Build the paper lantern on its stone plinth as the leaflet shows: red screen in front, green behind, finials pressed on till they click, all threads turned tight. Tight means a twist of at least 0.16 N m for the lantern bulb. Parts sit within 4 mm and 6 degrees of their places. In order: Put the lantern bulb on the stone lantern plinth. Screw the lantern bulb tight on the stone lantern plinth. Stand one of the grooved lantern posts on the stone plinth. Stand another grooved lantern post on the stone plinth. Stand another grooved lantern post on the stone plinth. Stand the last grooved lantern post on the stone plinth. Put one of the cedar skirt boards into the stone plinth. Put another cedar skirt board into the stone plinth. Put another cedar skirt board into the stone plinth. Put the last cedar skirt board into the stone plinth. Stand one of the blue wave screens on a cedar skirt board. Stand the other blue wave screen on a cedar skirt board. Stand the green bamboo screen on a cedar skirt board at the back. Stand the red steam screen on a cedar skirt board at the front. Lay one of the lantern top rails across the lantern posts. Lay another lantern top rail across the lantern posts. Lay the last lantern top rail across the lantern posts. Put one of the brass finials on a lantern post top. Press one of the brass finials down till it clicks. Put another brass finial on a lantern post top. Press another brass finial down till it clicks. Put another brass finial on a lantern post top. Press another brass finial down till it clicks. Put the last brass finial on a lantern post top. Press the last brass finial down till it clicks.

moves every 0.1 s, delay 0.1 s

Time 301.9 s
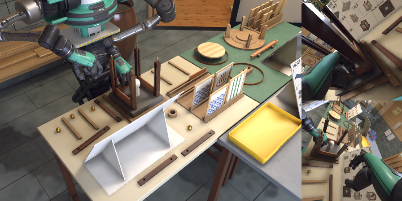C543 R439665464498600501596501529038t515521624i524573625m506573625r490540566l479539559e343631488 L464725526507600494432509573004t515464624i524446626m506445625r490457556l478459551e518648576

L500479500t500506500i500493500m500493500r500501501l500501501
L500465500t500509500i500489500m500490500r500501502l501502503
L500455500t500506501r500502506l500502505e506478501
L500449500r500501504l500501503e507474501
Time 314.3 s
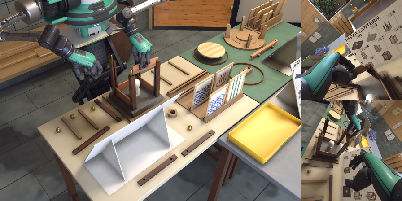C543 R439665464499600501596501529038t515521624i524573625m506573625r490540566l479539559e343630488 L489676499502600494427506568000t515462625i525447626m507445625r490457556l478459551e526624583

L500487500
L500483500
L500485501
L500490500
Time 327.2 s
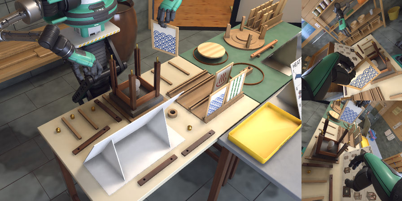C543 R439665464498600501596501529038t515521624i524573625m506573625r490540566l479539559e343630488 L513640528497600501570502572000t517455621i523439624m505442623r490459566l478461560e538619621

L463483503501516500500
L472492501500512501500
L484502500500508501500
L493509500500504501500
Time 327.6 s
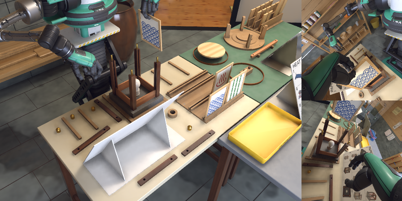C543 R439665464498600501596501529038t515521624i524573625m506573625r490540566l479539559e343631488 L497632529497600502585502553000t517455621i523439624m505442623r490459566l478461560e537615615

L498508501
L500503501
L500500500500500500500
hold
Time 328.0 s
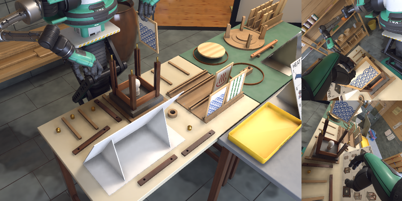C543 R439665464498600501596501529038t515521624i524573625m506573625r490540566l479539559e343631488 L496635530496600502587502550000t517455621i523439624m505442623r490459566l478461560e537617614

hold
hold
L501500501497500502500
L502501502494499504500
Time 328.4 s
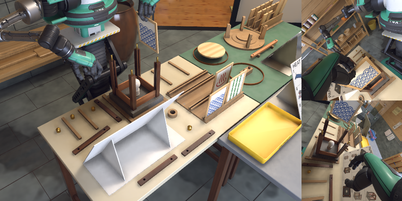C543 R439665464499600501596501529038t515521624i524573625m506573625r490540566l479539559e343631488 L496635529496600502587502550000t517455621i523439624m505442623r490459566l478461560e537617614

L502502502493499505500
L502503502494499504500
L501507501496499503500
L501512500
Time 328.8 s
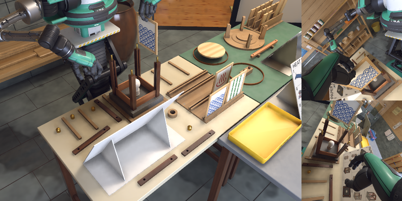C543 R439665464499600501596501529038t515521624i524573625m506573625r490540566l479539559e343631488 L496636530490599493586512550000t517455621i523439624m505442623r490459566l478461560e538620619

L500514500
L500513500
L500508500
hold
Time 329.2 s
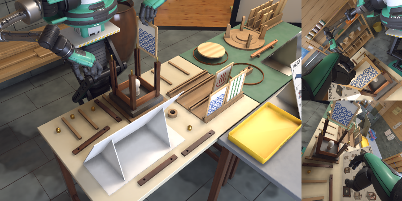C543 R439665464498600501596501529038t515521624i524573625m506573625r490540566l479539559e343631488 L496641529489599492585514550000t517455621i523439624m505442623r490459566l478461560e538623621

hold
L500500500
L500501500e500497503
L500504500
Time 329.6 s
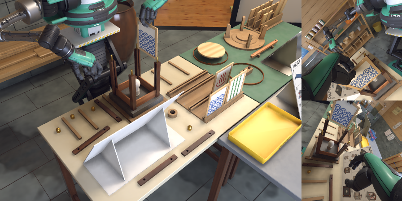C543 R439665464498600501596501529038t515521624i524573625m506573625r490540566l479539559e343631488 L496642529489599492585514550000t517455621i523439624m505442623r490459566l478461560e538623621

L500506501500500501500
L500508501
L500508500
L500508500
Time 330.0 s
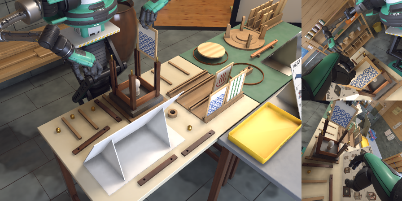C543 R439665464498600501596501529038t515521624i524573625m506573625r490540566l479539559e343631488 L496646530488599492585514550000t517455621i523439624m505442623r490459566l478461560e538624622

L500507500
L500505500
hold
hold
